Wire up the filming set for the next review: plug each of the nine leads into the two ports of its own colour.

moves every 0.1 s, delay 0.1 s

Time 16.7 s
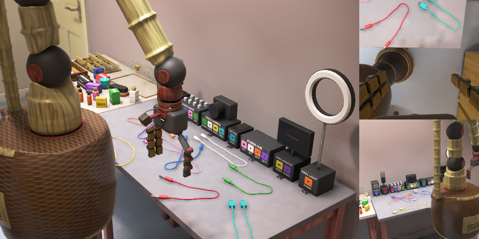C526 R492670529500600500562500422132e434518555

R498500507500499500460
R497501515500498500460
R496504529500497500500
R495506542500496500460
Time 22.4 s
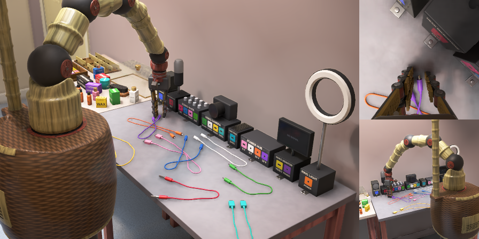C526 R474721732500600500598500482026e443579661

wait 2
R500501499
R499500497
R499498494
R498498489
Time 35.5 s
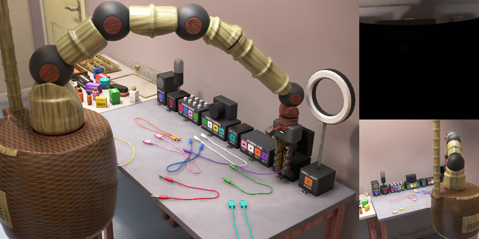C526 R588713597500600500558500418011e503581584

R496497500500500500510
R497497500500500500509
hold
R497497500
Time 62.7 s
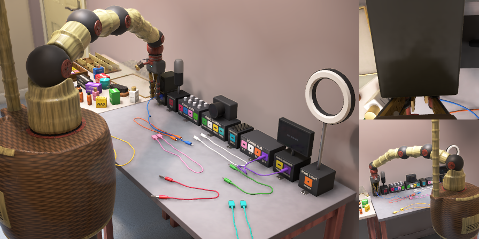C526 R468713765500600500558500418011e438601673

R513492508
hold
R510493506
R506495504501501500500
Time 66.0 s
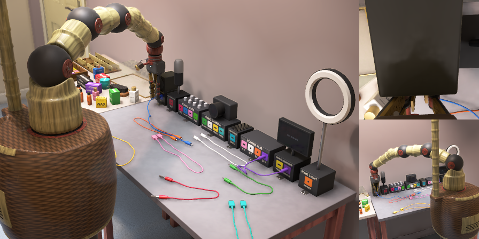C526 R468713765500600501558500418011e437599673

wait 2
R503496501
R506495503501500499500
R509494505
R511494506502500498500
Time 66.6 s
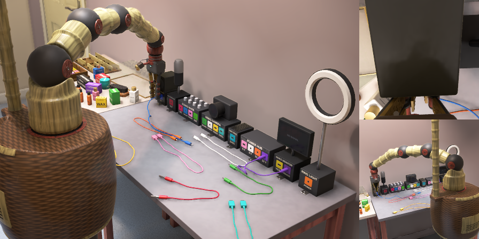C526 R468713765500600500558500418011e438601673

R514493508503500497500
R514492509
R515492509
R514492509
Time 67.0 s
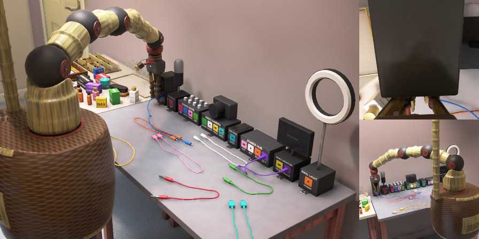C526 R468713765501600500558500419011e438603674

R511494507
R507495504502501499500
R503496501501501500500
R499498498501501501500
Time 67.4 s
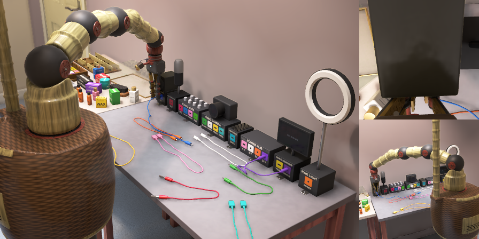C526 R468713765501600500558500419011e438602674

R499498497
hold
R500498497500500501500
hold
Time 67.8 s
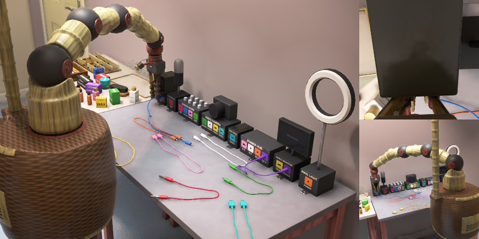C526 R468713765501600501558501418011e438599673

hold
R500498497499501501510
R500497498499501501509
hold
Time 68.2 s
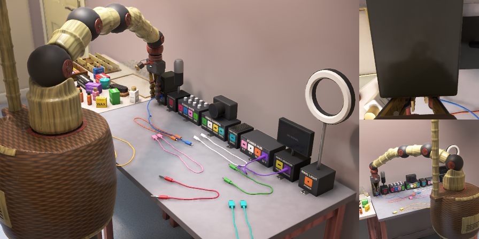C526 R468713765500600501558501418011e437599673

hold
hold
R500498498500500500500
hold
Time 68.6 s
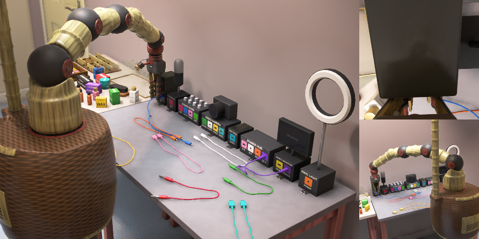C526 R468713765500600500557500418020e438599673

hold
R497492497
R495484495
R490469491
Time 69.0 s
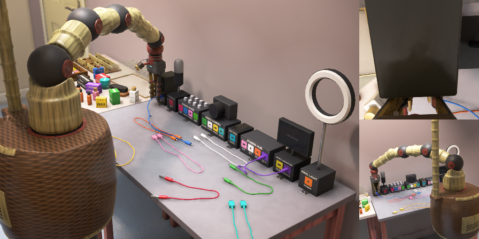C526 R468712765500600501558500418020e437596673

R487460484500501500530
R489454476500504500500
R495458467500509500500
R505470458499514501500
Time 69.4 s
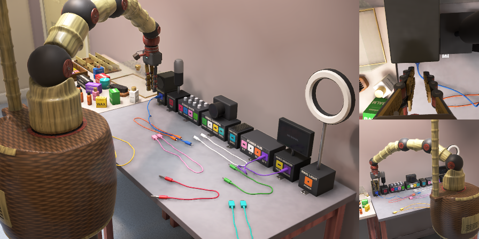C526 R464697759501600501555501416023e434575666

R514483451499518501500
R521494447499520501500
R523497447499522500500
R523497446499522500500
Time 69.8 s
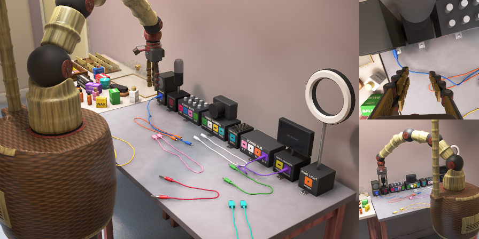C526 R470692740500600501532501405050e438561656

R522497447499522500500
R522497447499521500500
R523498447499521500500
R523499446499522500500
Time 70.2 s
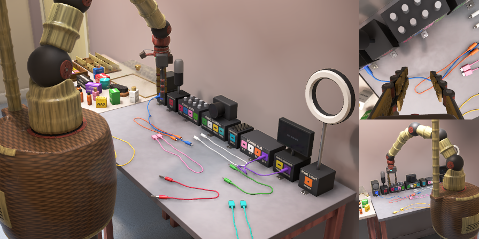C526 R480691719500600501503501400050e443553645

R523499447499522500500
R522499447499522500500
R523498447499521500500
R523498447499521500500
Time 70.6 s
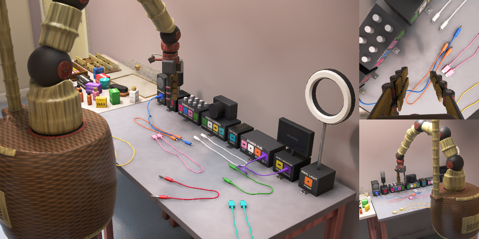C526 R490691699500600500472500404050e448547635

R523498448500521499500
R522501448499521499500
R521505450499520500500
R517516458499517500500
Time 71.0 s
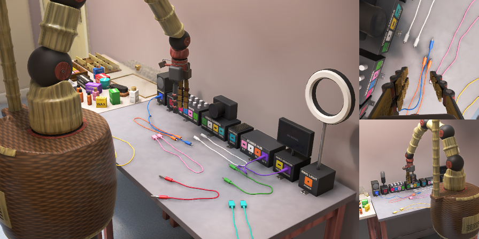C526 R499692678500600500445500416050e454543625

R513524469500513500500
R507524482499507499500
R503517491499503499500
R500508497
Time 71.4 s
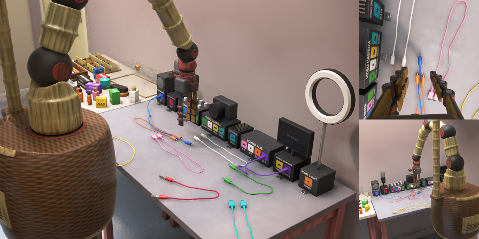C526 R504701667500600500433500426050e459548623

hold
hold
hold
hold
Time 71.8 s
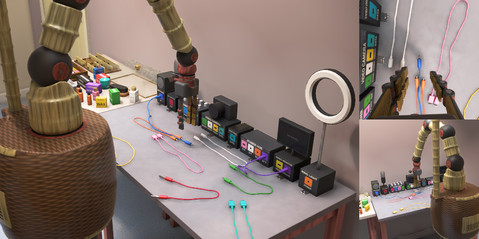C526 R504702667500600500433500426050e459548624

hold
hold
R500499500
hold
hold
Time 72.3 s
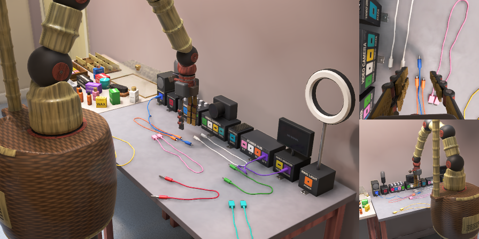C526 R504702668500600499433500426050e459548624

hold
R499507498501502500476
R499517497501504500500
R499532496500505501500
R500540498501504500500
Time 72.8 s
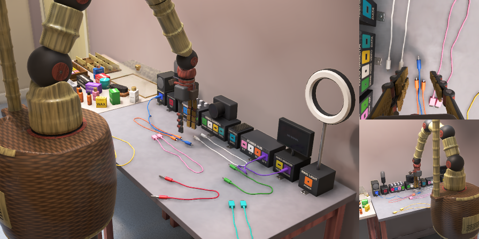C526 R504709667500600500430500429050e461553626

R499538497
R499526498501501499500
R500512498
R499506498
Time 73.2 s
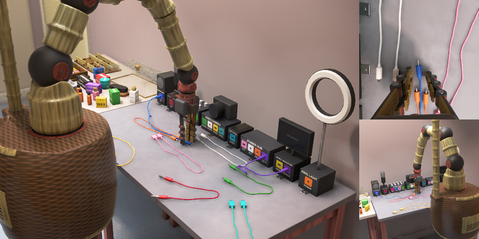C526 R504721667500600500428500431026e465561629

hold
hold
hold
R499501498500500501490
R499501498500500501490
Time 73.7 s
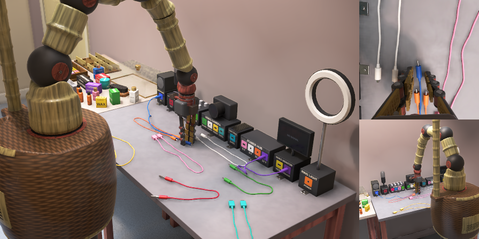C526 R504721667500600501428501431026e465562629

R499501498500500500490
hold
hold
R500501499500500501490
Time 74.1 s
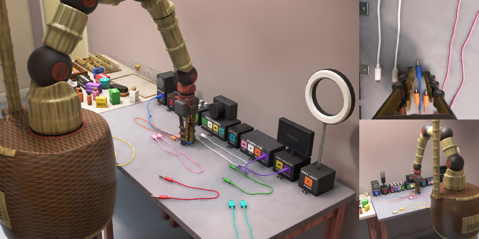C526 R504722667500600501428501431017e465562629

R499501498500500501484
hold
hold
hold
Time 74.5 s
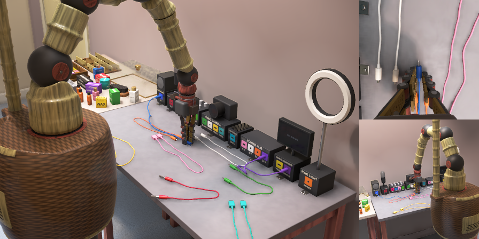C526 R505722667500600501428501431011e465562629

hold
hold
R498493497
R498481498
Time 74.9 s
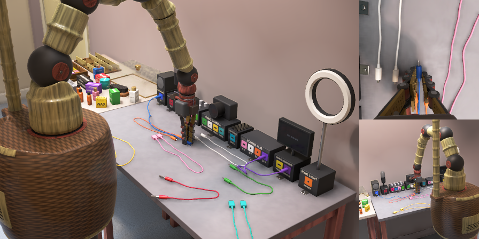C526 R504722667500600501428501430011e465562629

R499455504500496500500
R498432510500490500500
R495415523500479500500
R490414534499470501500
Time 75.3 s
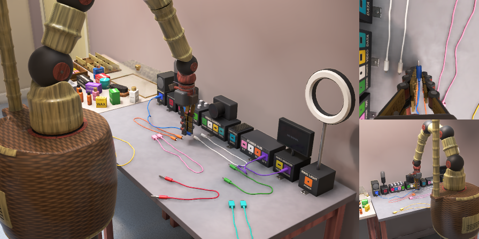C526 R504703670500600501434501425011e457546624

R488432547499461501500
R487459553499455501500
R487487555500452501500
R488504556501453501500
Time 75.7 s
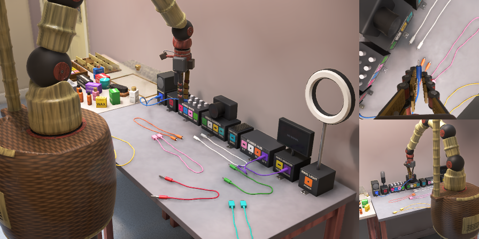C526 R498680688500600500483500401011e449541629

R486520554501455501500
R487532552501457500500
R489544544501465500500
R493550536502475500500
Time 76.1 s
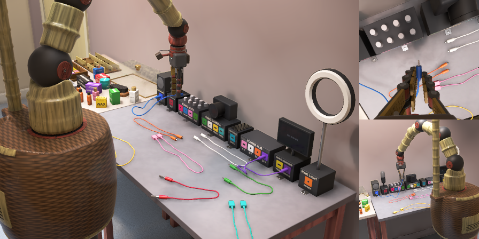C526 R493689710499600499543499410011e450555644

R498551523502487500500
R502546513502495500500
R504534505
R503520502
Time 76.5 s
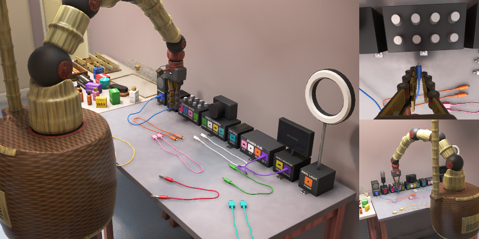C526 R493709719499600499557500418011e453570652

R501508500501500499500
hold
hold
hold
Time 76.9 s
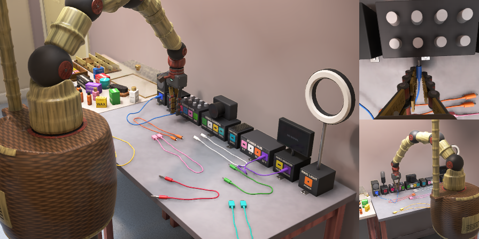C526 R493713720500600500557500418011e453572653

R502498500500499500500
R504498502500498500500
R505498502
R504498502
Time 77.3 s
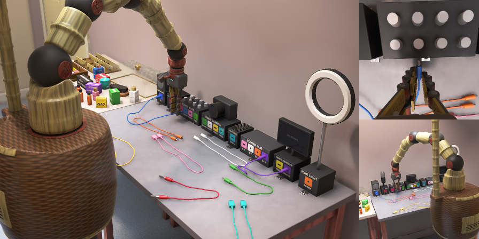C526 R494713720500600500558500419011e453572653

R504498502
R505498502
R505498501
R505497502501500500500
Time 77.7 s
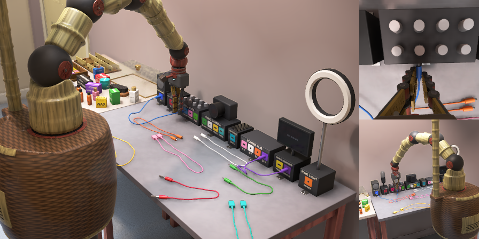C526 R496713722500600500559500419011e455574653

R506496503501500499500
R508496505
R510495506502500498500
R511495506
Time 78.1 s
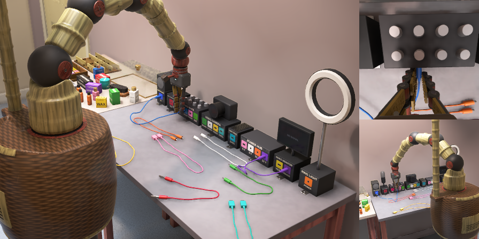C526 R498713723500600500559500419011e455576654

R512494507
R513493508502500497500
R514493509503500496500
R513493508
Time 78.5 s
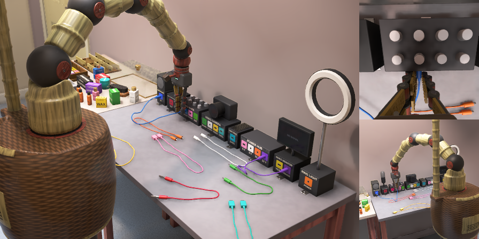C526 R499713724499600500559500420011e456577655

R509494505503500498500
R505495503502500498500
R500497500501500499500
R497498497
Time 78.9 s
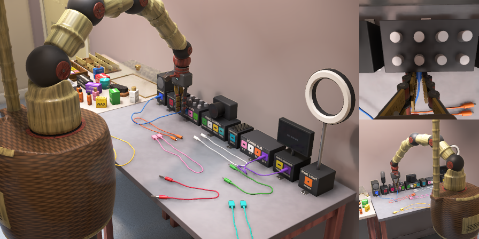C526 R499713724499600500559500420011e456577654

R496498496500500500500
R497498496
hold
hold
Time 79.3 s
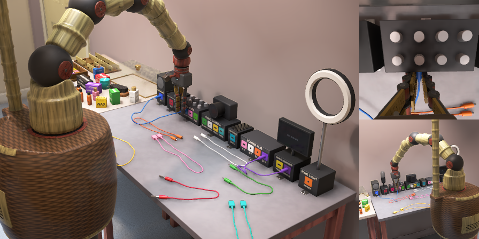C526 R499713724500600500559500420011e456575654

R498498497500500500510
R499498498500500500509
hold
R499498498
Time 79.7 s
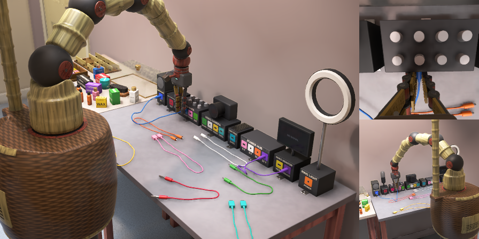C526 R499713724500600500559500420012e455576654

hold
hold
hold
hold
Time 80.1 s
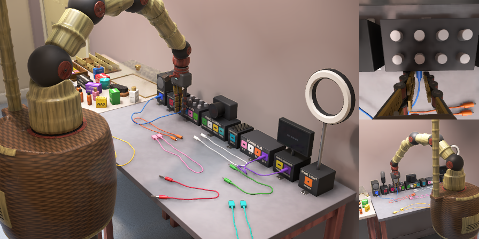C526 R498713723500600500559500420020e455576654

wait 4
R500498498
hold
hold
hold
R497491496
R493482494
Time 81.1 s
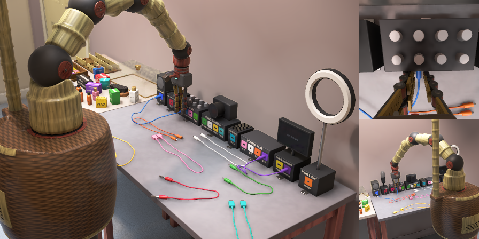C526 R498713723500600500559500420020e455575654

R488468490500502500500
R484459485500505500530
R485460476500513500500
R487470467500523501500
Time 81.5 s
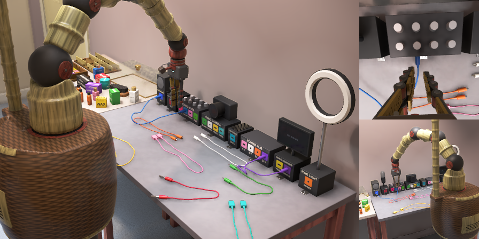C526 R494701719500600501556501417020e452565650

R492484459500536501500
R495493454499545501500
R497498451499549500500
R496498451499550500500
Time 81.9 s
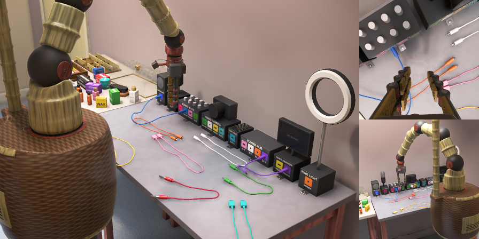C526 R491695700500600501499501400047e449550638

R496499450499550500500
R496501453499548500500
R497511459499541500500
R497520468500532500500
